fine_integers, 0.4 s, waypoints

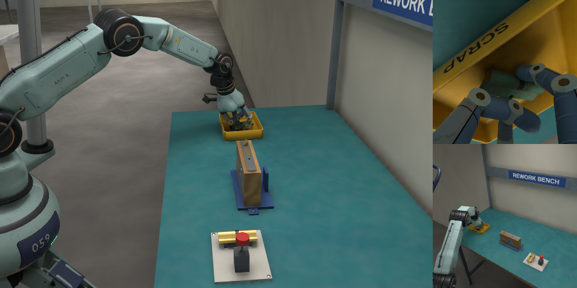R 388 598 16, 18 27 -94, 58 74 33, 36, tips 0 29 102, 22 11 147, -21 13 147. Base. Camera 747 -661 577, -30 85 -43, 95 32 -3
38760,59759,1642,9779,28522,4953,3631,0,2860,10196,2224,1133,14698,-2127,1296,14717,0,0,0

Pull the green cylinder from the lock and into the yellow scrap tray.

38753,59762,1726,9777,28519,4967,4583,0,2848,10163,2910,1515,14693,-2830,1677,14717,5,3,0
